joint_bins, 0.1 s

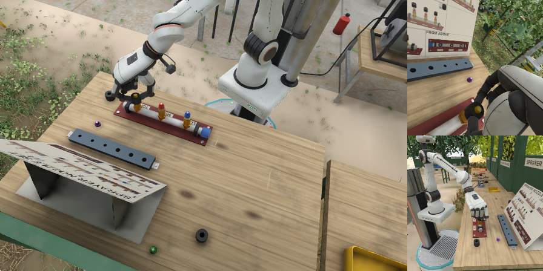R joints 16 3 112 -31 36 26, 610 -183 87, 0 1 -100, 81 -58 -1, 15, tips 24 41 154, 26 90 156, 9 64 89, -15 60 80, -31 60 72. Torso joints 399. Camera 946 340 767, -47 -29 -83, -64 76 9

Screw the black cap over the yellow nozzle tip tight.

121 132 124 104 147 162 1 128 128 128 128 128 128 128 128 128 128 128 128 128 128 128 128
